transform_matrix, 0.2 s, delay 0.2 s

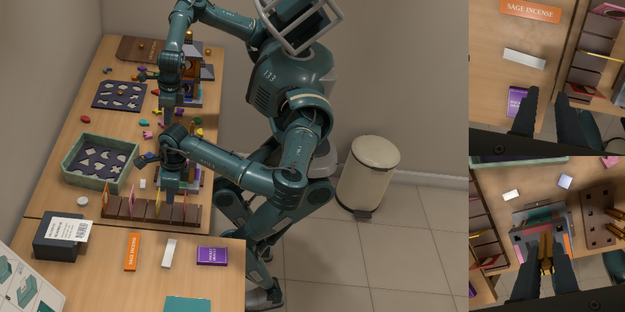R 417 59 233, 0 -1 -100, -18 -98 1, 15. L 423 348 197, 0 -1 -100, -18 -98 0, 21. Base. Camera 509 1291 1223, -19 -72 -67, -98 15 12
right matrix: 0.983 -0.182 -0.003 0.417 -0.182 -0.983 -0.007 0.059 -0.001 0.007 -1.000 0.233; gripper: 0.015
left matrix: 0.984 -0.177 0.003 0.423 -0.177 -0.984 -0.006 0.348 0.004 0.005 -1.000 0.197; gripper: 0.021
base: 0.000 0.000 0.000

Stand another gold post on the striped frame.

right matrix: 0.983 -0.182 0.002 0.421 -0.182 -0.983 -0.002 0.116 0.003 0.001 -1.000 0.227; gripper: 0.000
left matrix: 0.984 -0.177 0.003 0.423 -0.177 -0.984 -0.007 0.348 0.004 0.006 -1.000 0.197
